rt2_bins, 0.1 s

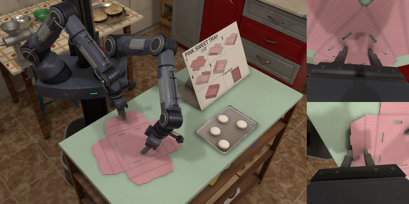R 371 206 32, 10 16 -98, 90 41 15, 34. L 542 306 18, -18 -42 -89, 91 -41 0, 60. Base. Camera 1361 259 1064, -72 7 -69, 8 100 1

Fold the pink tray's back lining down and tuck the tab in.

0 131 130 135 123 127 124 180 128 128 128 128 128 128 116 128 128 128
